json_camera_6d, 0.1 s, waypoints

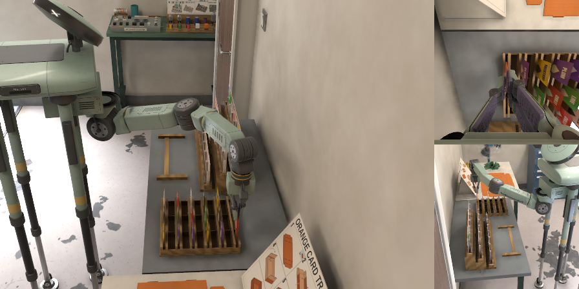R 67 221 1458, -4 84 54, -100 1 -10, 4. Base. Camera 1108, 4 -84 -54
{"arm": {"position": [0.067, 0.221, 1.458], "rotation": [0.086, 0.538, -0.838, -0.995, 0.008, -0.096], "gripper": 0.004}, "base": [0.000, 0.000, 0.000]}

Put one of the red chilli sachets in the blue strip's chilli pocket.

{"arm": {"position": [0.070, 0.166, 1.428], "rotation": [0.085, 0.534, -0.841, -0.996, 0.013, -0.093], "gripper": 0.000}, "base": [0.000, 0.000, 0.000]}
